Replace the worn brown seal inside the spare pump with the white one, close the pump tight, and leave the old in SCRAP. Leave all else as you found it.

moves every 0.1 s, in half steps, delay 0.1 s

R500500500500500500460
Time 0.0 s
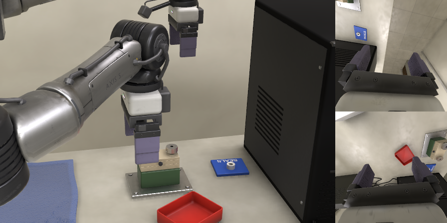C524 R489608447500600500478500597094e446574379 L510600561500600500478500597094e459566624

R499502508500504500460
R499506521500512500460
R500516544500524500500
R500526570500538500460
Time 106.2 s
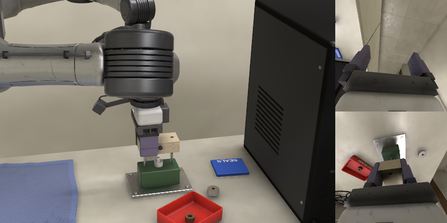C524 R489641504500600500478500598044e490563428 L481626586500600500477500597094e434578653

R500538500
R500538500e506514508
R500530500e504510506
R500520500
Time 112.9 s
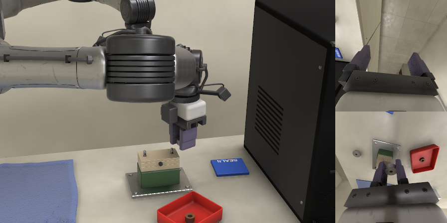C524 R508637505501600500565500424024e491565428 L481626586500600500477500597094e434577653

R477494513499458502500
R489498507500480500500
hold
hold
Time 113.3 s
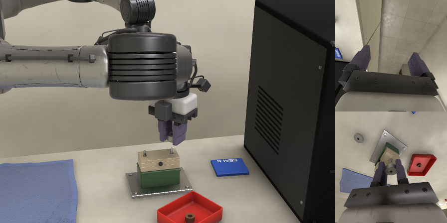C524 R504636507500600500583500445024e491565430 L481626586500600500477500597094e434577653

hold
R498506499500476500500
R498516499500456500500
R498522499500466500500
R500524500500484500500e503506505
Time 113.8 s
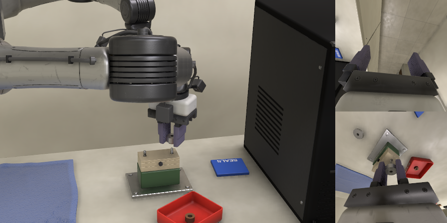C524 R504637507500600500591500459024e491566430 L481626586500600500477500597094e434577653

R500522500
R500518500500506500500
R501512498500546500500
R500506500500586500500
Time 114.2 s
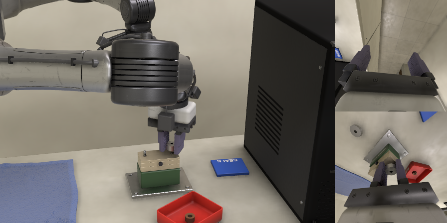C524 R504642507500600500593500464024e492568431 L481626586500600500477500597094e434577653

R500502500500606500500e500498500
R500502500500608500500
R501502498500610500500
R501504498500608500500
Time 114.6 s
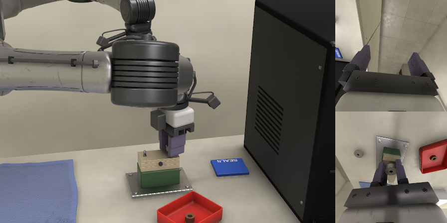C524 R504642507500600500547500412024e492568431 L481626586500600500477500597094e434577653

R501504498500608500500e500500500
R501504498500610500500
R501504498500610500500
R499504497500610500500e500502500
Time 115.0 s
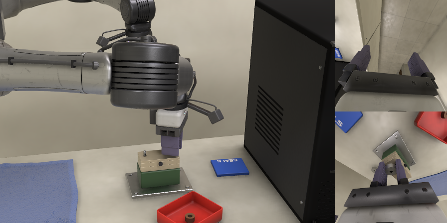C524 R504642507500600500468500405024e492569431 L481626586500600500477500597094e434577653

R499504497500610500500
R499504497500608500500
R499504497500608500500e500502500
R499504497500608500500
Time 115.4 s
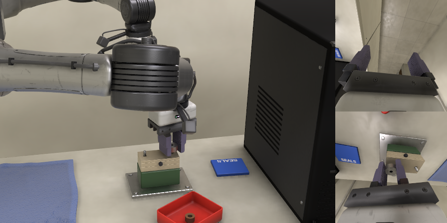C524 R504643507500600500409500459024e492569430 L481626586500600500477500597094e434577653

R499504497500610500500
R499504497500610500500e500504500
R499504497500608500500
R498504499500608500500
